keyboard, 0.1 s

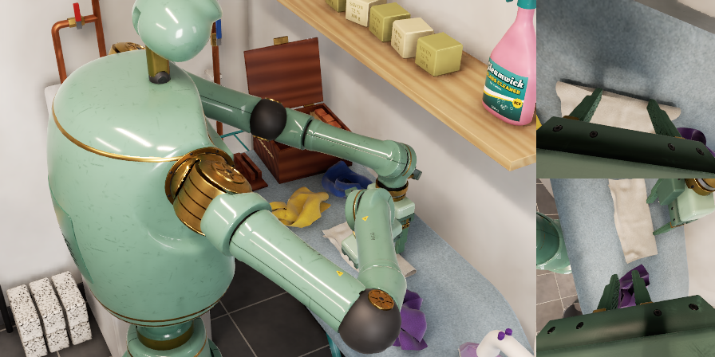R 199 1017 1150, 13 91 40, 82 -33 47, 23. L 257 1109 1334, 1 100 -1, 52 -1 -85, 79. Base. Camera 2016, -1 58 82, 100 1 0

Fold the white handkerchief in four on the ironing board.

L> a2 f1
